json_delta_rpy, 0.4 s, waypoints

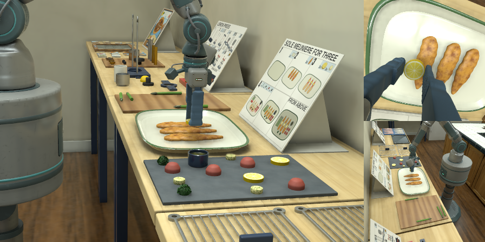R 526 -38 70, 1 9 -100, 12 99 9, 42. Base. Camera 62 -1434 430, 29 93 -25, 96 -29 3

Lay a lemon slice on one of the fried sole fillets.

{"arm": {"position": {"x": 5.8, "y": 31.3, "z": -19.6}, "rotation": {"roll": 0.4, "pitch": 0.0, "yaw": -0.3}, "grip": 0.41}}
